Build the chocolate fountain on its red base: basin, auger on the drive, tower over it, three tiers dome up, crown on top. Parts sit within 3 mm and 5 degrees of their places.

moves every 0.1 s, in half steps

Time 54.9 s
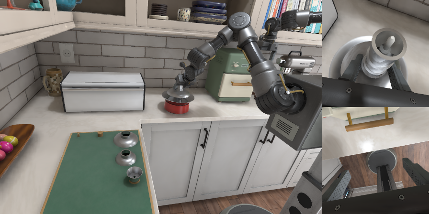C525 R655543525500600500597500525110e715471481 L535589518477571567595500532053e591495483

L500510500
L500508498
L502506498
hold
hold
L500504500
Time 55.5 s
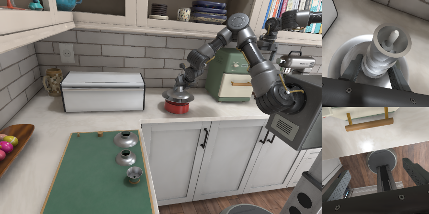C525 R655543525500600500597500525110e715471481 L535590518477571567595500532053e590496484

hold
L500504500500500500518
L500502500
hold
hold
hold
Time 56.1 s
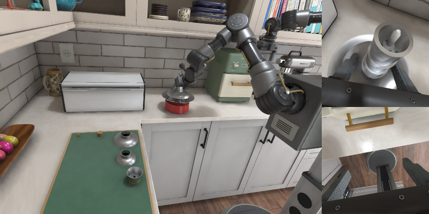C525 R655543525500600500597500525110e715471481 L535590518477571567595500532071e590496484

hold
hold
L500498500
L500498500
L500496500
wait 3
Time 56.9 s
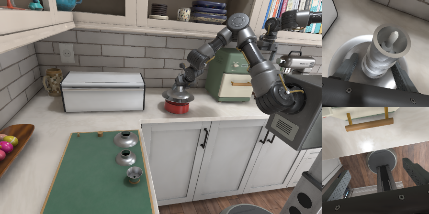C525 R655543525500600500597500525110e715471481 L535590518477571567595500532071e591496484

L504496491500500500506
L508490480e496482482
L513480458
L515474439
L500478416
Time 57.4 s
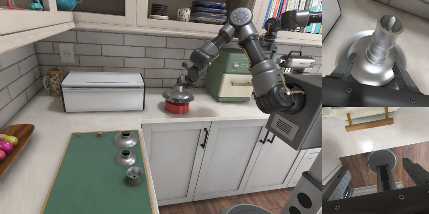C525 R655543525500600500597500525110e715471481 L538586509477570567595500532077e589490478

L479488404500498498500
L453504406500496498500
L436516412e410498427
L426522416500496500500e408508426
L428522415500494500500e415514428
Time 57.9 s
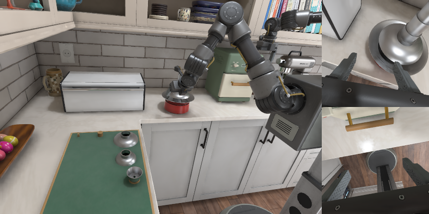C525 R655543525500600500597500525110e715471481 L524588486475571566594500535077e570487460

L430520415e422518431
L430520415498494500500e430522431
L428520415
L428522415500494500500
L428522415500494500500
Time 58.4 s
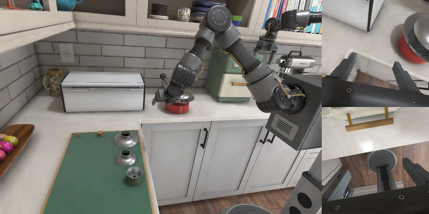C525 R655543525500600500597500525110e715471481 L506594464473571565592500539077e552493443

L428522415500494500500
L428520415
L428520413500496502500
L428520415500494502500
L428520415500494500500
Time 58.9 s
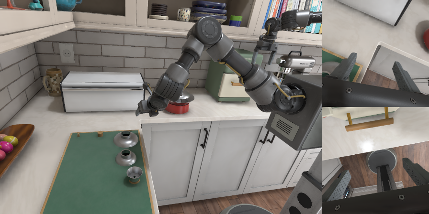C525 R655543525500600500597500525110e715471481 L487599443470571564590500543077e539503426

L430520415500494500500e468544427
L431520417500494502500e472546426
L439518425500494502500
L448514438
L462510455
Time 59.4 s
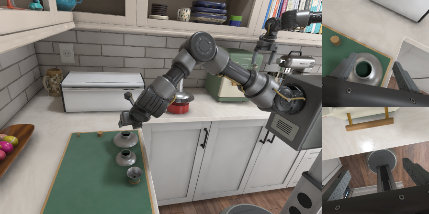C525 R655543525500600500597500525110e715471481 L472604424468571563589499546077e532515409

L476508473498498500500
L489502488
hold
hold
hold
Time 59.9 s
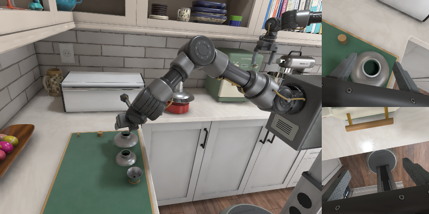C525 R655543525500600500597500525110e715471481 L470604422468571562589500546077e531518406

hold
hold
L500510498500500500490
L498520498
L498536498
L496544499
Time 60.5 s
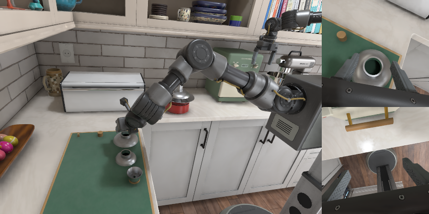C525 R655543525500600500597500525110e715471481 L469609422468571562589500546067e530520406

L498540500
L500526500
L502512502
hold
hold
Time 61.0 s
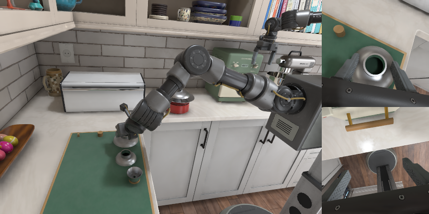C525 R655543525500600500597500525110e715471481 L469614422468571562589500546067e529524405

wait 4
L502500500
hold
hold
hold
L500500500500500500460
L500500500500500500460
L500498500500500502460
hold
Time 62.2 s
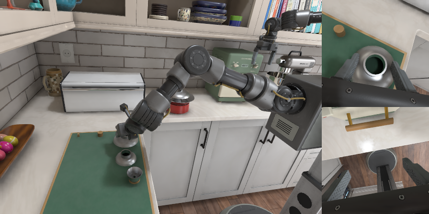C525 R655543525500600500597500525110e715471481 L469614422467571562589500546067e529525405

hold
L502500500
L502500500500500500460
L500500500500500500490
L500500500500500500490
L500500500500500500490
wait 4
L500490500
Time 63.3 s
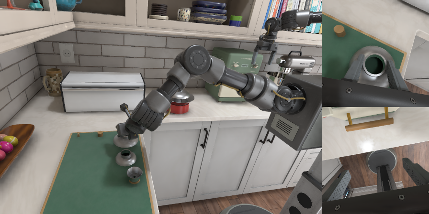C525 R655543525500600500597500525110e715471481 L469614422467571562589500546046e529524405

L500474500
L501448504
L503428512
L501412533500502500500
L499408553500504500500e527438529
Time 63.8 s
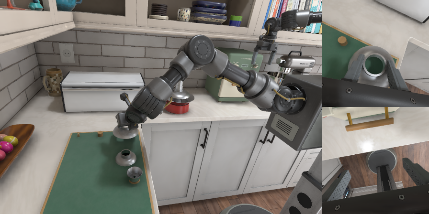C525 R655543525500600500597500525110e715471481 L469601424467571562589500546046e532516409

L497412572500506500500
L497420582500508500500
L499424588500508500500
L499426590502508500500
L497424591502508500500
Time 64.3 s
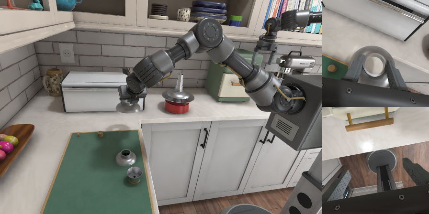C525 R655543525500600500597500525110e715471481 L469581444471571564591500541046e539503419

L499424588500508500500
L501426588500508500500
L507428590500508500500
L516430591502510500500
L524432591502510502500
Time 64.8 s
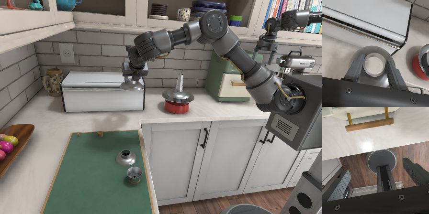C525 R655543525500600500597500525110e715471481 L470563467476571566594500534046e545496429

L534440591500510502500
L546444590500510500500e538468541
L560452587500512500500e544466542
L571460583500512500500e551464544
L582470574500512500500
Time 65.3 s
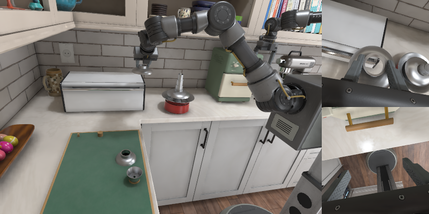C525 R655543525500600500597500525110e715471481 L482550489482571568597500525046e555489439

L593478570500510500500
L599490560500510500500
L602496556500510500500
L605502551500512500500
L604504547500512500500e574478539
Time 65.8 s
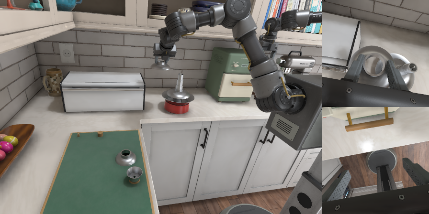C525 R655543525500600500597500525110e715471481 L507548505488571570599501516046e573481454

L606504546500510498500
L606504546500510498500
L602510545500510500500
L589520540500508500500
L561538528500506498500
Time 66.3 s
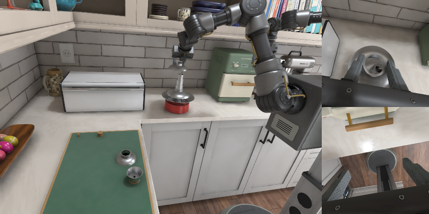C525 R656543525500600500597500525110e715471481 L532550516494571570600500508046e592478463

L531552512e505514523
L509550502e489514515
L500536498
L498516498
hold
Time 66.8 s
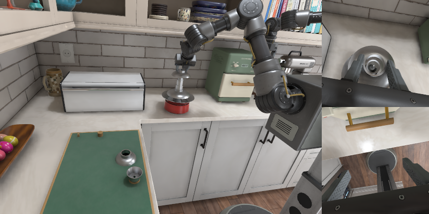C525 R655543525500600500597500525110e715471481 L536560518496571570600499507046e592481468

hold
hold
L500500498
L500506498
L500514498
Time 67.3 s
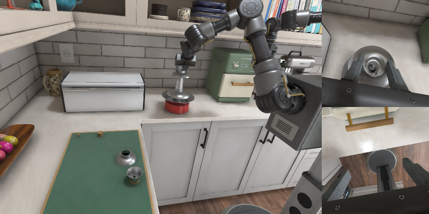C525 R655543525500600500597500525110e715471481 L536561518496571570600500507046e592481468

L500526500
L500540500
L500542500
L500532500
L502518500
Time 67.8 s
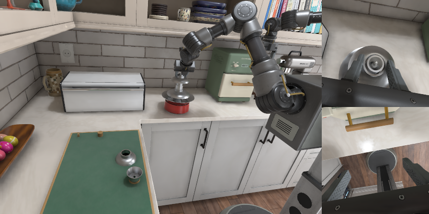C525 R655543525500600500597500525110e715471481 L536569518496571570600499507046e588485471

hold
hold
hold
hold
hold
L500500500
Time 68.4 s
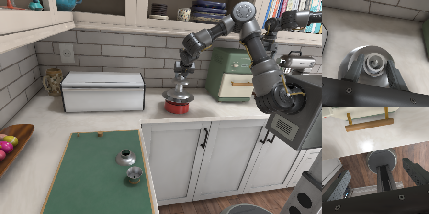C525 R655543525500600500597500525110e715471481 L536570518496571570600499507046e588486472

L500502500
L500506500
L500510500
L500510498
L500510498
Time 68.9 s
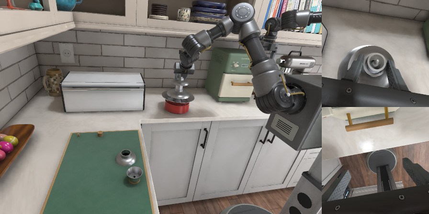C525 R655543525500600500597500525110e715471481 L536572518496571570600500507046e587487472

L502510500
L502510500
L502510500
L500510500
L500510500
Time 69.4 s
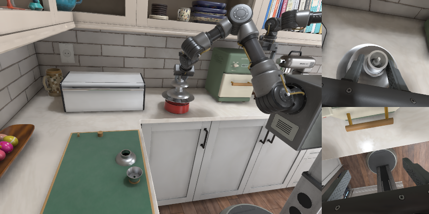C525 R655543525500600500597500525110e715471481 L536575518496571570600500507046e586488474

L500510500
L502508500
L502508500
L502510500
L500510500
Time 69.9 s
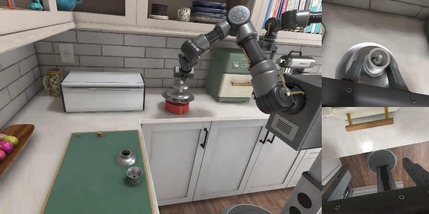C525 R655543525500600500597500525110e715471481 L536577518496571570600500507046e585489475

L500510500
L500510498
L500510498
L500508500
L502504500
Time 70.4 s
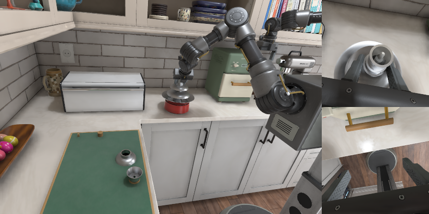C525 R655543525500600500597500525110e715471481 L536580518496571570600500507046e584491476

hold
L502504500500500500500
L500502500
hold
L500502500500500498519
hold
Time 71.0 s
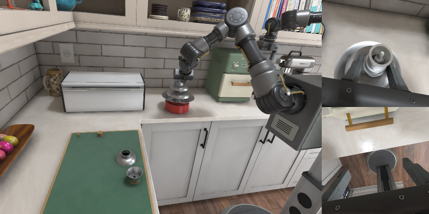C525 R655543525500600500597500525110e715471481 L536580518495571571600500507046e584491476

L500500500
hold
hold
hold
L502494489500500500506e497490488
L503488475
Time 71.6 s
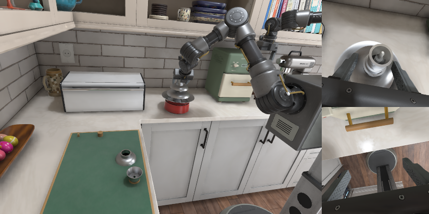C525 R655543525500600500597500525110e715471481 L536580518496571570600500507071e583490475

L501480451
L501474428500498500500
L488480408500492500500
L472494398498484500500
L454512393498476500500e457486446
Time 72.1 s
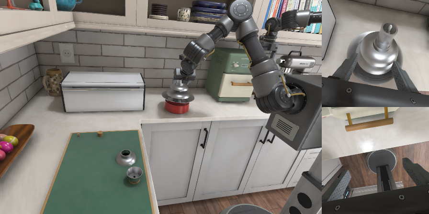C525 R656543525500600500597500525110e715471481 L533575499491571570599500513071e580484464

L446524395498472498500
L443530396498470498500
L441530396498468500500
L441530396498468500500
L443530396498468500500
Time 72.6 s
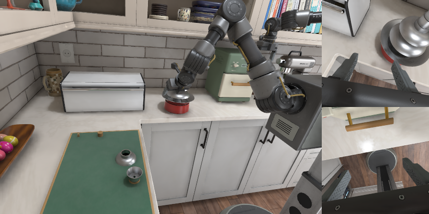C525 R655543525500600500597500525110e715471481 L519582473474572565593500538071e566485452

L442528396498470498500
L442528396498470498500e450518441
L442530396498468500500
L444530395498468500500
L444528395498468500500
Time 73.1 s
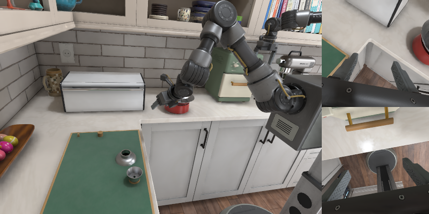C525 R655543525500600500597500525110e715471481 L504590446458573554579500561071e553490438

L443528396498470500500
L444528395500470500500
L444528395500470500500
L444528393498468498500
L444530393498468498500
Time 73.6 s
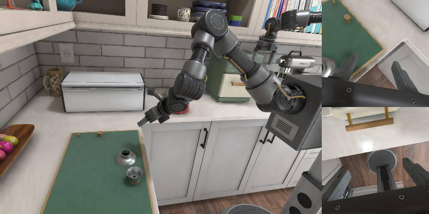C525 R655543525500600500597500525110e715471481 L490597420446574541561500580071e543499425

L444528395498468500500e463550473
L447528397498470500500e464552475
L451524406498472500500
L458522419500476500500
L471514441500482500500
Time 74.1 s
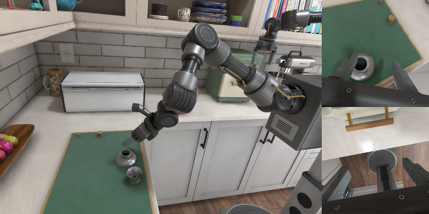C525 R655543525500600500597500525110e715471481 L477604395439574527539500592071e535510418

L481508461498488500500
L492504481
hold
hold
hold
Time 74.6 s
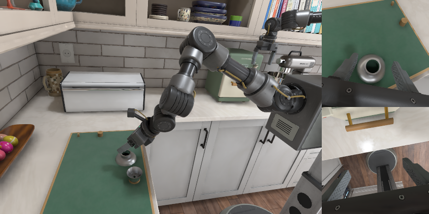C525 R655543525500600500597500525110e715471481 L474606390437575523534500594071e534512416

hold
L500508500500500500490
L498520500
L498536498
L498544498
L500540498
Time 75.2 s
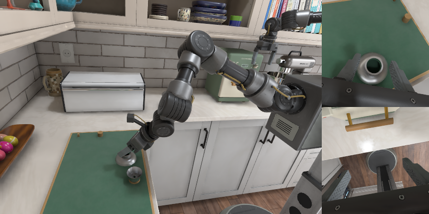C525 R655543525500600500597500525110e715471481 L474612390437575523534500594061e532516414

L502526500
L502512500
hold
hold
hold
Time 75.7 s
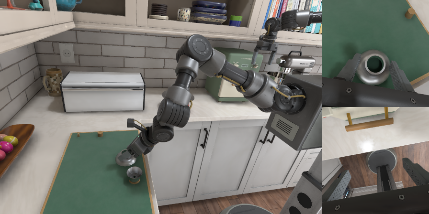C525 R655543525500600500597500525110e715471481 L474615390437575523534500594061e531518413

hold
L500498500500500500460
L500498500500500500460
L500498500500500500460
L500500500500500500460
L500500500500500500460
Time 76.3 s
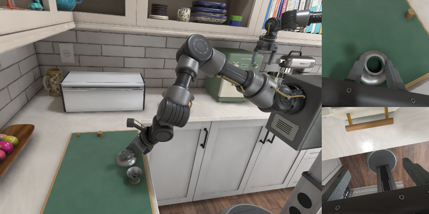C525 R655543525500600500597500525110e715471481 L474615390437575523534500594040e531518413

L500500500500500500490
L502500500500500500490
L502500500500500500490
hold
hold
L500500500
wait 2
L500490500
L500474502
L499448506
L499428515
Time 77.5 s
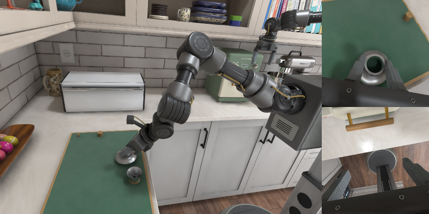C525 R655543525500600500597500525110e715471481 L474611390437575523534500594040e532515415

L494416538500506500500
L489418564500510500500
L484428585500512500500
L481438598502514500500e535458556
L480444605502514500500e534464554
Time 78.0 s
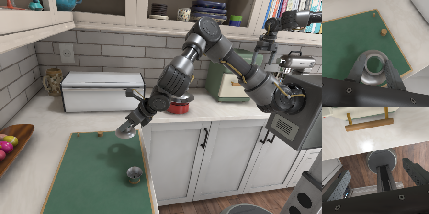C525 R655543525500600500597500525110e715471481 L471592407440575528542500591040e540503428

L481444602500514500500
L481442602500516502500
L483444600500516502500
L483444600500514500500
L481444602500514500500
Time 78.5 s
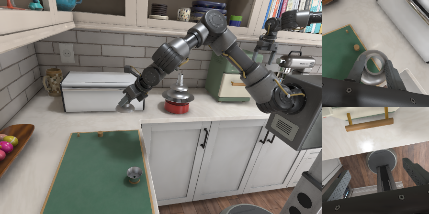C525 R655543525500600500597500525110e715471481 L466578432443575535553500585040e548497441

L481444602502514500500
L481444602502514502500
L483444602500514502500e519488522
L488444603500516500500
L496444603500516500500
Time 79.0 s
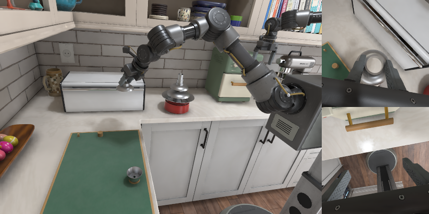C525 R655543525500600500597500525110e715471481 L462564458448575542563500578040e553495449

L506446603500518500500
L521452604500518502500
L535454603502520500500
L552462597502520500500
L567466592500520500500
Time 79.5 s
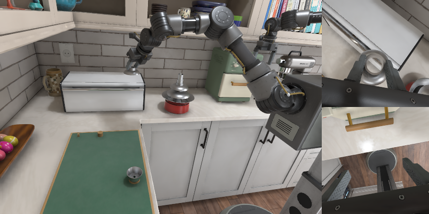C525 R655543525500600500597500525110e715471481 L468552484456575550575500566040e559492455

L581474583500520500500
L591480572500520500500
L600488564500520500500e569474536
L606496555500518500500
L610500546500518500500
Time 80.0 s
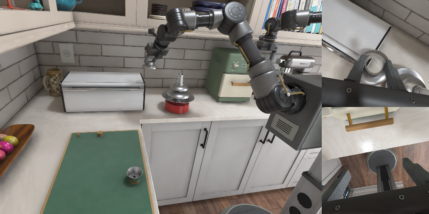C525 R655543525500600500597500525110e715471481 L491548502464574557585500553040e576487466

L611502541500518500500
L611504539500518498500
L611504539500516498500
L613504539500516498500e582490521
L610506537500516500500e581490515
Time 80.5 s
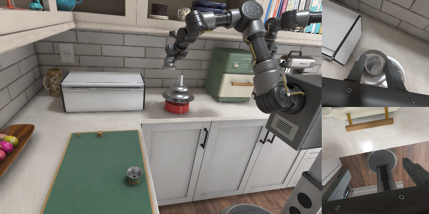C525 R655543525500600500597500525110e715471481 L519550512473574561592500540040e597484474

L597516532500514500500e566486502
L580532528500512498500e548492504
L547548516500508498500e521506512
L518554506e500516518
L502546502
